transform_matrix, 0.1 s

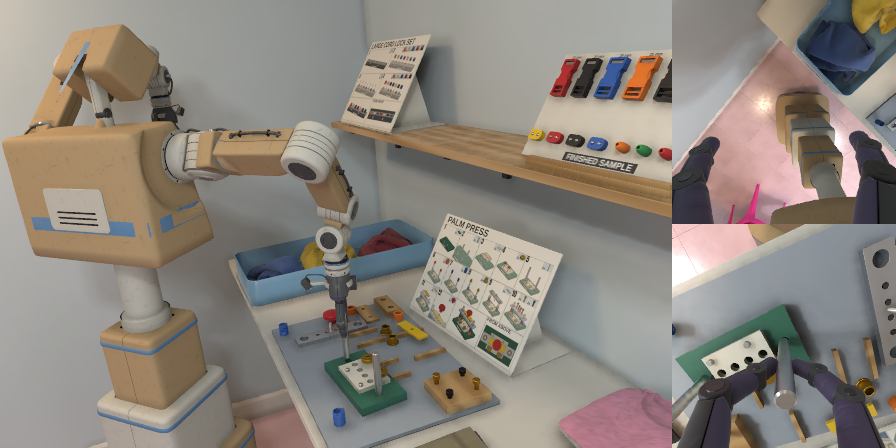R 101 -529 880, 0 0 -100, 93 36 0, 10, tips 0 -13 145, 0 14 146. L 377 159 1252, 0 0 -100, 0 -100 0, 126, tips 0 75 146, 0 -74 147. Base. Camera -887 -1043 1497, 85 43 -30, 42 -90 -10
right matrix: -0.355 0.935 0.001 0.101 0.935 0.355 0.002 -0.529 0.002 0.002 -1.000 0.880; gripper: 0.010; thumb: 0.000 -0.013 0.145; index: 0.000 0.014 0.146
left matrix: 1.000 0.000 -0.002 0.377 0.000 -1.000 0.001 0.159 -0.002 -0.001 -1.000 1.252; gripper: 0.126; thumb: 0.000 0.075 0.146; index: 0.000 -0.074 0.147
base: 0.000 0.000 0.000

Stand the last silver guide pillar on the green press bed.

right matrix: -0.355 0.935 0.002 0.102 0.935 0.355 0.002 -0.530 0.002 0.003 -1.000 0.878; gripper: 0.000; thumb: 0.000 0.002 0.139; index: 0.000 -0.009 0.135
left matrix: 1.000 0.000 -0.001 0.377 0.000 -1.000 0.000 0.159 -0.001 0.000 -1.000 1.252
